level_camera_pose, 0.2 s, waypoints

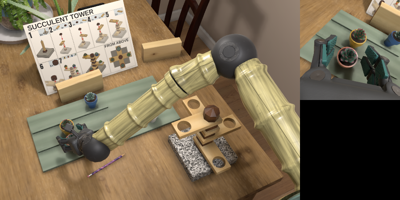R -261 1042 669, -51 64 58, 75 0 66, 71. Camera 1123, 2 78 63, 100 -2 0
R435761417449564558575500566071

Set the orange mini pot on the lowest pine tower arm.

R435761417449564558575500566031
